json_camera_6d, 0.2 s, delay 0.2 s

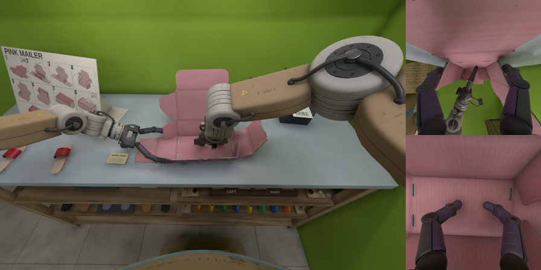R 29 34 634, -4 26 97, 100 -3 5, 40, tips 0 -30 146, 0 27 145. L -150 38 616, 85 31 43, -4 -77 64, 116, tips 0 65 148, 0 -67 147. Base. Head 0 50. Camera 528, 0 -64 -77
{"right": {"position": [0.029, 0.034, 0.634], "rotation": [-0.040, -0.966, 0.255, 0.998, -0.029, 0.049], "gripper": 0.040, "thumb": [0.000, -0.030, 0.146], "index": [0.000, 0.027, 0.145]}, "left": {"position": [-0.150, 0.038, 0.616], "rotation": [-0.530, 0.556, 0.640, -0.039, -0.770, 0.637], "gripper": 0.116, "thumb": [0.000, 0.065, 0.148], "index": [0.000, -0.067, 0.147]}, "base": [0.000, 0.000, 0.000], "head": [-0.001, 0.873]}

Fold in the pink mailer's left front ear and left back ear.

{"right": {"position": [0.034, 0.042, 0.638], "rotation": [-0.048, -0.961, 0.273, 0.999, -0.040, 0.036], "gripper": 0.044, "thumb": [0.000, -0.030, 0.146], "index": [0.000, 0.029, 0.147]}, "left": {"position": [-0.146, 0.039, 0.616], "rotation": [-0.530, 0.557, 0.640, -0.038, -0.769, 0.638], "gripper": 0.076, "thumb": [0.000, 0.047, 0.148], "index": [0.000, -0.045, 0.152]}, "base": [0.000, 0.000, 0.000], "head": [-0.001, 0.873]}
